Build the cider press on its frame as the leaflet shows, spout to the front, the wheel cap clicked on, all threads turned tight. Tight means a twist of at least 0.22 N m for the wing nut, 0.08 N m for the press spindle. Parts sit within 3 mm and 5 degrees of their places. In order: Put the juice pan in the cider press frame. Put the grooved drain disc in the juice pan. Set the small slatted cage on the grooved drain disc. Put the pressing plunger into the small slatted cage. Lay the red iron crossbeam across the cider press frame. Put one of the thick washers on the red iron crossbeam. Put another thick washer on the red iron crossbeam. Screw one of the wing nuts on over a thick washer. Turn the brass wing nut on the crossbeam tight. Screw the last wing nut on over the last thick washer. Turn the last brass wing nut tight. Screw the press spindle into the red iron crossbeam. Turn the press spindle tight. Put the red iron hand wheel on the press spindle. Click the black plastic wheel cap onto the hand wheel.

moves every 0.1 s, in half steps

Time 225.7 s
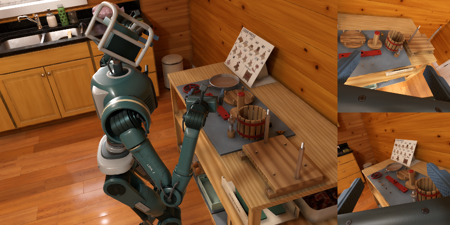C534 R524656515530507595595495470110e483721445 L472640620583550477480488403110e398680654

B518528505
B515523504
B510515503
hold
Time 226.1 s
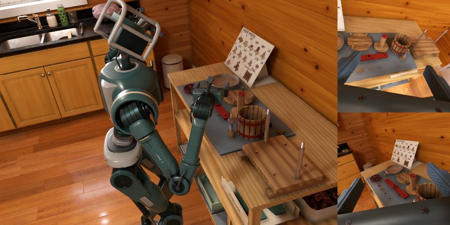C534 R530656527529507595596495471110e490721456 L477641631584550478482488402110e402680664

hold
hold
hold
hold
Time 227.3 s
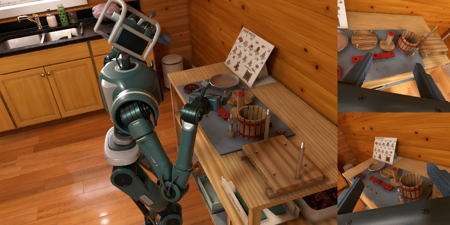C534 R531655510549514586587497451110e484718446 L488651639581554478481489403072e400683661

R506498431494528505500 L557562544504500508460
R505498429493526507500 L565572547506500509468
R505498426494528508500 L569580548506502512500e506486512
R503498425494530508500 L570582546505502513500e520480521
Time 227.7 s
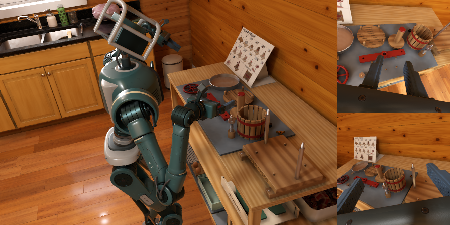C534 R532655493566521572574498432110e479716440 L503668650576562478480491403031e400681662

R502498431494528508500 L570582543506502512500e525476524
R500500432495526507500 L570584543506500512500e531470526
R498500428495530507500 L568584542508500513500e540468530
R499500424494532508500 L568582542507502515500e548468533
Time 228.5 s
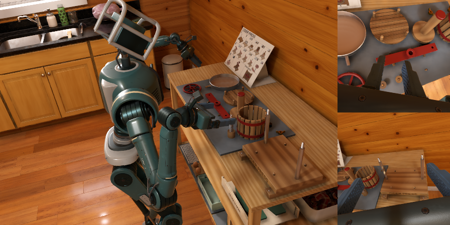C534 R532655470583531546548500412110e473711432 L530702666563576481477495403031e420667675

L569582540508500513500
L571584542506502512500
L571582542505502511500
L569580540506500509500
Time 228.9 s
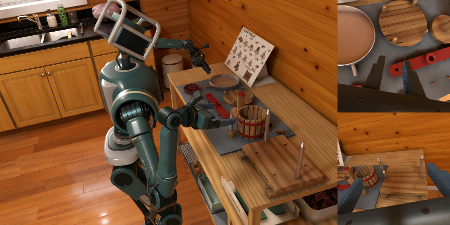C534 R532655470583531546548500412110e473711432 L545722676554583484476497403031e439661679

L559568534505500506500
L551558528505500506500
L550554527504500505500
L553560529504502505500
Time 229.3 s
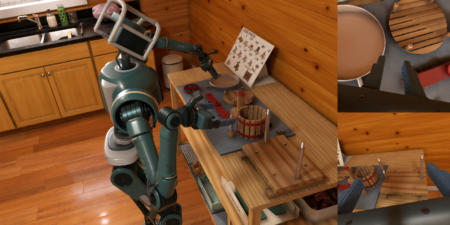C534 R532655470583531546548500412110e473710432 L555733681551585486476499403031e457660677

L545550523504500505500
L532534517
L516516509502500501500
L505506503
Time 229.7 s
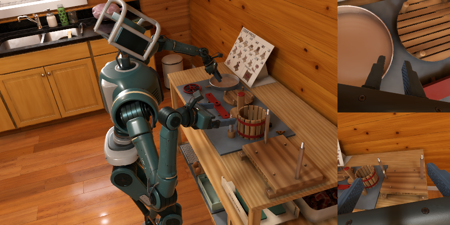C534 R532655470583531546548500412110e473710432 L562742685548587487475500403031e468663674

hold
hold
L506514499
L511530498
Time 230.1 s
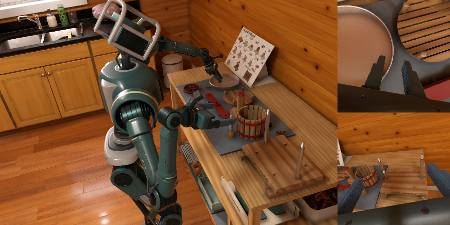C534 R532655470583531546548500412110e473710432 L562743685548587487475500403031e469664674

L515546496e533516487
L518552495500498500500
L514548497
L508540498
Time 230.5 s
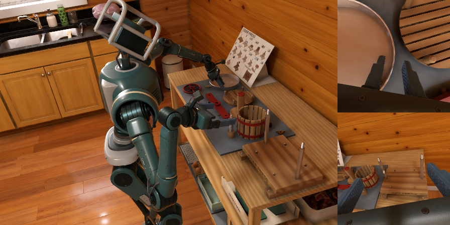C534 R532655470583531546548500412110e473710432 L565754684548587488476500403031e476668671

L503532499
L500528500
L500518500
hold
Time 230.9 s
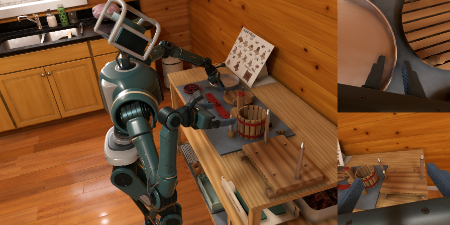C534 R532655470583531546548500412110e473710432 L566759684548587488476500403031e478672669

hold
L500500500502500501470
hold
hold
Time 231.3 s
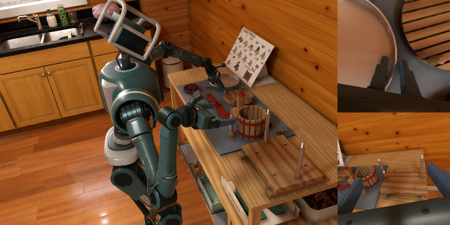C534 R532655470583531546548500412110e473710432 L566759684548587488476500403016e478672669

hold
hold
hold
hold
hold
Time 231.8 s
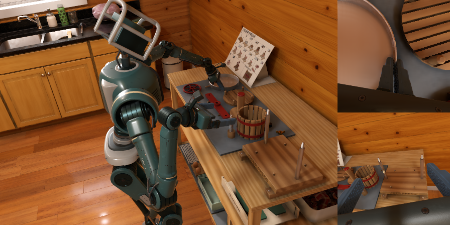C534 R532655470583531546548500412110e473710432 L566759684548587488476500403005e478672669

L500480500
L501458496
L504434483
L508422464501498498500
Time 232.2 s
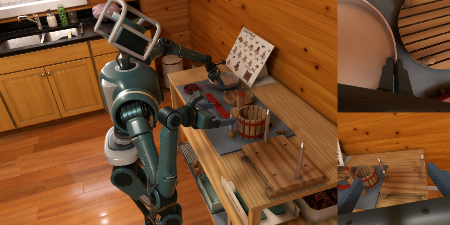C534 R532655470583531546548500412110e473710432 L566752682547587488476499403005e476667671

L512416447
L514418437503498499500
L516420431503498499500
L517422429503498499500
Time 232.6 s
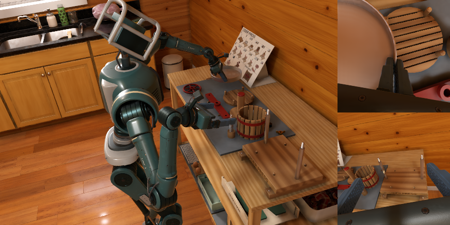C534 R532655470583531546548500412110e473710432 L569734670548587489478500402005e472657673

L516426431501498498500
L514432434501498498500
L512440443
L511448449503498499500
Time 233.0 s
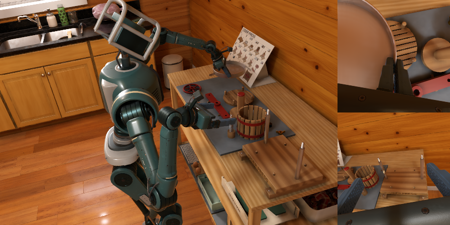C534 R532655470583531546548500412110e473710432 L572720656549587490480500402005e473651672

L512450447
L510446444
L510454451
L507468466
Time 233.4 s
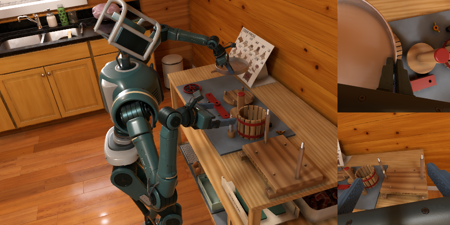C534 R532655470583531546548500412110e473710432 L574710645549587491481500402005e476647670

L504486483
hold
L500498500503498499500
L499498502504498498500
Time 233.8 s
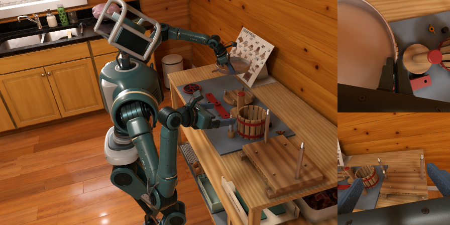C534 R532655470583531546548500412110e473710432 L575709643548587491482500402005e477646670

hold
hold
hold
B501496494
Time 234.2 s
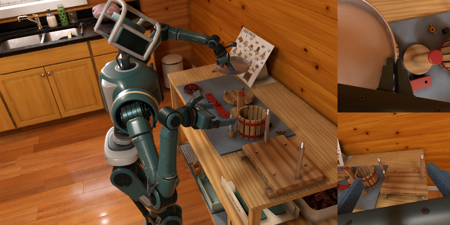C534 R532655470583531546548500412110e473710432 L575709643549587492482501402005e476646670

B503488484
B505480472
B507474463
B508470456
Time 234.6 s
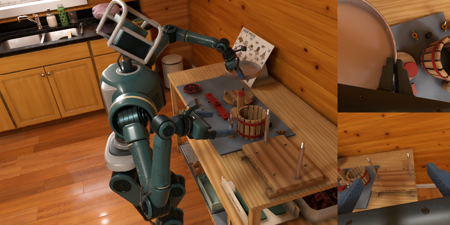C534 R528655453587531538540500408110e467710422 L586709621548587487473501404005e488646659

B509467453
B509467453
L498496499 B508470456
B506475463
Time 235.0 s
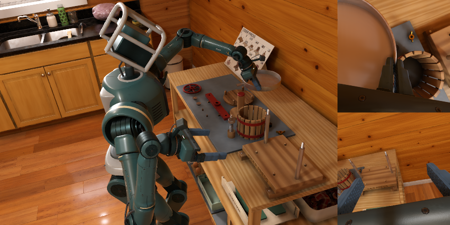C534 R520655428591531526528500404110e455710406 L599709587546587481460501408005e508646638

B505481472
L499498504503500499500 B503488484
L501498503
hold
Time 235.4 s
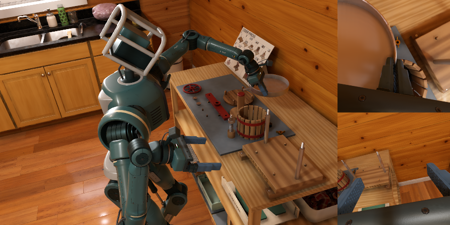C534 R516655420592531523524500403110e449711399 L602709576545587480457502410005e515646628

hold
hold
hold
hold
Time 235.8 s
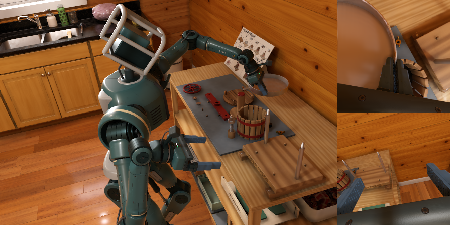C534 R516655421592531523524500403110e450711399 L602709577545587480457501410005e515646628

hold
L490490483
L479482464
L470476445
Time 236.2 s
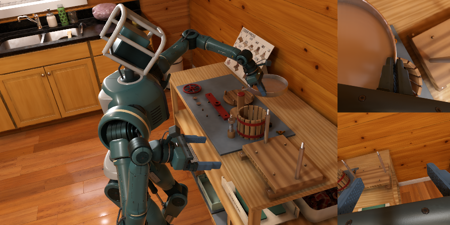C534 R516655421592531523524500403110e450710399 L599707572545587480457501410005e515645628

L465472437503498499500
L467472436
L468472437
L464472429501498498500e514472476
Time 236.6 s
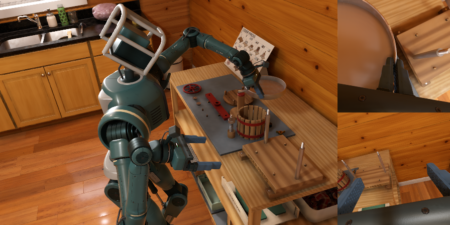C534 R516655421592531523524500403110e450710399 L592701558545587481458502409005e517641625

L459468416e519464465
L455466406501498498500e525460454
L455466403503498499500e528464449
L456470405503498499500e528462442
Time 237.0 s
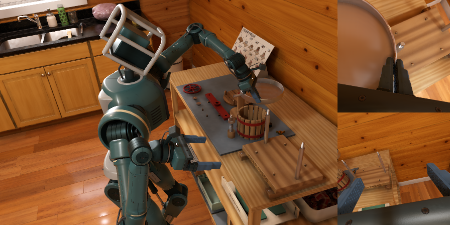C534 R516655421592531523524500403110e450710399 L583694538546587482461502408005e522634616

L456474405501498498500e528462434
L458476403501498498500e525462428
L459478401501498498500e526466420
L460486402503498499500e523472414
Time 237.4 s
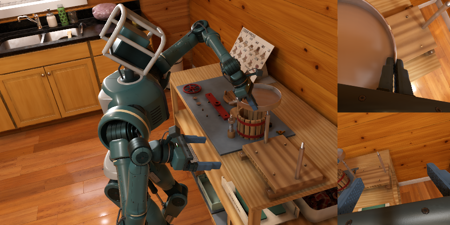C534 R516655421592531523524500403110e449711399 L575691521546587483462502407005e527626601

L463490399501498498500e523478407
L467500397501496498500e519484402
L473510399501496498500e517492398
L483524408e515504401
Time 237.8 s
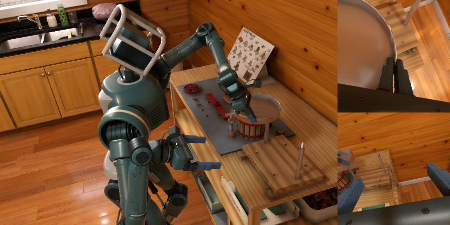C534 R516655421592531523524500403110e450710399 L567692496547587484465501406005e532623580

L493534418504498498500e512514411
L504542435e511522425
L514546449501498498500e510528439
L528560459501496498500e512538447
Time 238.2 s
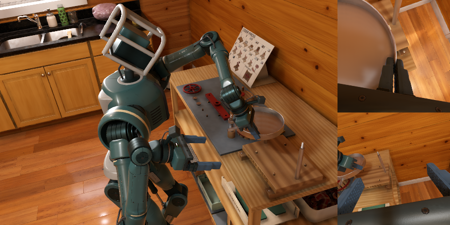C534 R516655421592531523524500403110e450710399 L569701483547587485467502406005e535628564

L539576464e514552449
L551586475503498499500e513562456
L558588486501496498500e512564465
L562588499e512568469
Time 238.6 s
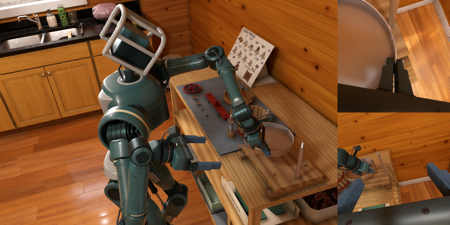C534 R516655421592531523524500403110e450710399 L579720477547587486469501405005e538641555

L563586504504498498500e507568476
L564580510504498498500e504566476
L560572512e501562481
L545552512e499544484
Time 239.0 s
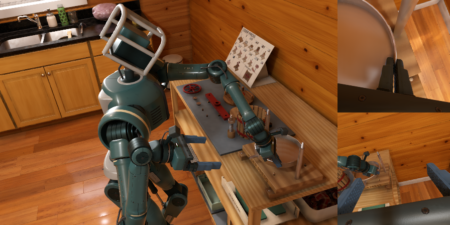C534 R516655421592531523524500403110e450710399 L592737478547587487470502405005e539655550

L528534509503498499500
L515514506
hold
hold
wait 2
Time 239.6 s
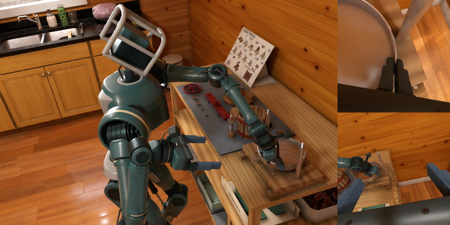C534 R516655421592531523524500403110e450710399 L594740479547587487471502404005e539660548

hold
hold
L499496502
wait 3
L501510503499500497500
L501522503498500496500
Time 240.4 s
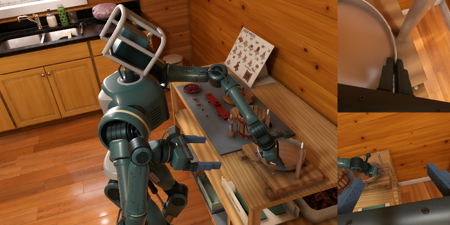C534 R516655421592531523524500403110e450710399 L594740479548587487471501404005e539660549

L501530503
L500526500
L500522500
L500518500
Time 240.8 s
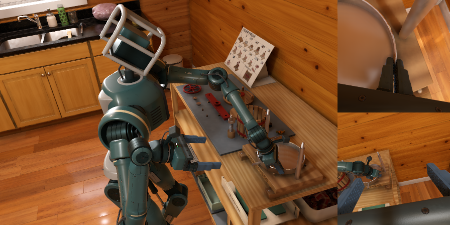C534 R516655421592531523524500403110e450710399 L594747480548586485470500404005e539664548

L499510502
hold
L499504502501500498500
hold
hold
